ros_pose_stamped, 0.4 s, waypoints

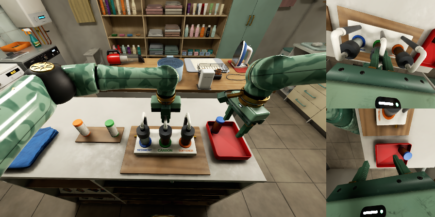R 395 -253 233, 0 0 -100, 98 20 0, 68. L 468 -8 175, 1 0 -100, -1 -100 0, 11. Base. Head 0 45. Camera 124 0 590, 71 1 -71, 1 -100 0
right_pose: {position: {x: 0.3946, y: -0.2530, z: 0.2326}, orientation: {x: 0.632, y: 0.775, z: 0.000, w: 0.000}}
right_gripper: {position: 0.0680}
left_pose: {position: {x: 0.4684, y: -0.0082, z: 0.1751}, orientation: {x: 1.000, y: -0.005, z: 0.003, w: 0.002}}
left_gripper: {position: 0.0111}
base: {forward: 0.0000, left: 0.0000, turn_left: 0.000}
head: {pan: 0.007, tilt: 0.786}

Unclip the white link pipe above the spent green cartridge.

right_pose: {position: {x: 0.3945, y: -0.2528, z: 0.2327}, orientation: {x: 0.632, y: 0.775, z: 0.000, w: 0.000}}
left_pose: {position: {x: 0.4659, y: 0.0001, z: 0.2367}, orientation: {x: 1.000, y: -0.004, z: 0.004, w: 0.002}}
left_gripper: {position: 0.0003}
head: {pan: 0.005, tilt: 0.786}
